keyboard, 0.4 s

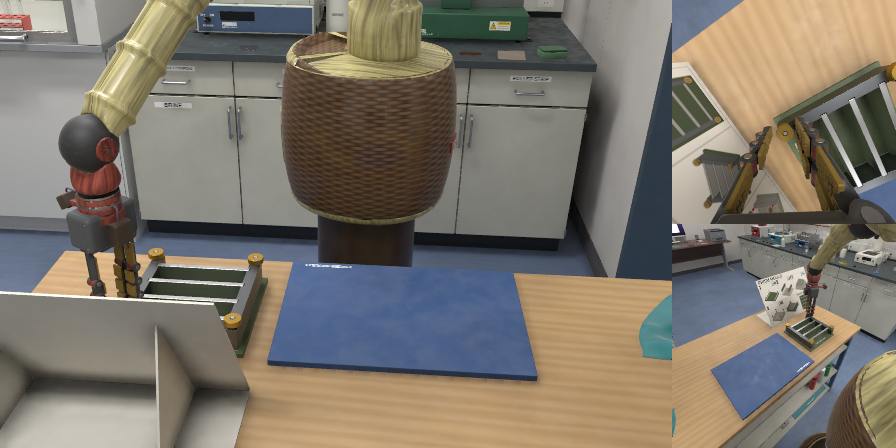R -347 672 964, 0 100 0, 54 0 84, 38. Base. Camera 749, 0 48 88, 100 0 0

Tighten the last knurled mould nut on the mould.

> d1 q47
